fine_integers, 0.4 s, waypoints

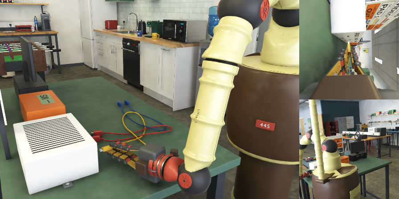R 574 -353 48, -9 -99 -10, -4 -9 99, 9. Base. Camera 1088 128 457, -78 -54 -33, -57 82 1
57359,-35313,4814,16654,-1006,-502,902,0,0,0

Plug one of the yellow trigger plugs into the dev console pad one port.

57697,-35465,4683,16583,-960,-556,3,-1,-2,-1
